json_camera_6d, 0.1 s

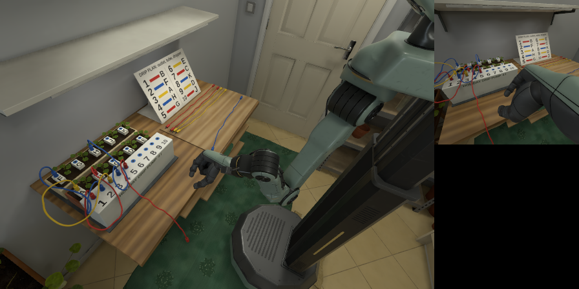R -75 117 717, -63 66 40, -37 -71 60, 15, tips 19 32 148, 21 80 150, 8 52 89, -14 49 80. Base. Camera 1613, 9 -69 -72
{"arm": {"position": [-0.075, 0.117, 0.717], "rotation": [-0.681, -0.228, -0.696, -0.371, -0.712, 0.596], "gripper": 0.015, "thumb": [0.019, 0.032, 0.148], "index": [0.021, 0.080, 0.150], "middle": [0.008, 0.052, 0.089], "ring": [-0.014, 0.049, 0.080]}, "base": [0.000, 0.000, 0.000]}

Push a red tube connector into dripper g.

{"arm": {"position": [-0.030, 0.148, 0.713], "rotation": [-0.659, -0.274, -0.701, -0.354, -0.709, 0.610], "gripper": 0.015, "thumb": [0.020, 0.033, 0.148], "index": [0.020, 0.080, 0.150], "middle": [0.008, 0.052, 0.089], "ring": [-0.014, 0.049, 0.079]}, "base": [0.000, 0.000, 0.000]}
